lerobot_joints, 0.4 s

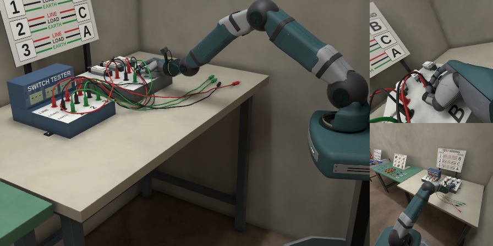R joints 30 51 83 -28 78, 768 -366 67, 93 14 -34, 15 -99 0, 2, tips 21 34 107, 20 57 109, 7 45 63. Torso joints 476. Base. Camera 373 1338 667, 11 -90 -43, -99 -12 -1
{"j1.pos": 29.9, "j2.pos": 51.2, "j3.pos": 82.6, "j4.pos": -27.9, "j5.pos": 77.8, "grip.pos": 2, "thumb_x.pos": 20.6, "thumb_y.pos": 34.0, "thumb_z.pos": 106.6, "index_x.pos": 19.6, "index_y.pos": 57.0, "index_z.pos": 109.0, "middle_x.pos": 6.6, "middle_y.pos": 44.9, "middle_z.pos": 62.9, "t1.pos": 476.2, "forward.pos": 0.0, "left.pos": 0.0, "turn_left.pos": 0.0}

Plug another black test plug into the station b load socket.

{"j1.pos": 30.4, "j2.pos": 49.7, "j3.pos": 84.6, "j4.pos": -28.4, "j5.pos": 77.7, "grip.pos": 23, "thumb_x.pos": 18.1, "thumb_y.pos": 22.7, "thumb_z.pos": 105.9, "index_x.pos": 17.0, "index_y.pos": 73.5, "index_z.pos": 107.2, "middle_x.pos": 6.6, "middle_y.pos": 44.7, "middle_z.pos": 69.2, "t1.pos": 476.6, "forward.pos": 0.1, "left.pos": 0.0, "turn_left.pos": 0.0}
